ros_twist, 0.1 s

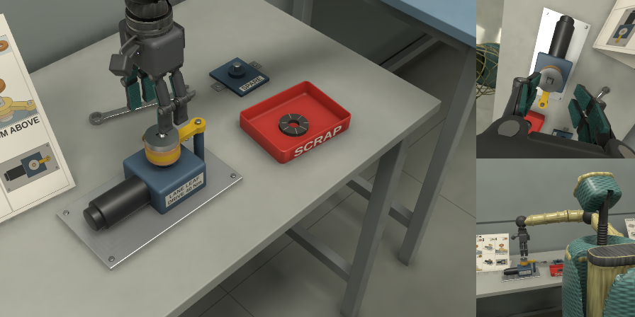R 661 314 171, 0 0 -100, 100 4 0, 62. Camera 38 731 818, 51 -48 -71, -67 -74 2

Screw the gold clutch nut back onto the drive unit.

twist: {linear: {x: 0.172, y: -0.069, z: -0.031}, angular: {x: 0.00, y: 0.00, z: 0.00}}
gripper: {position: 0.058}
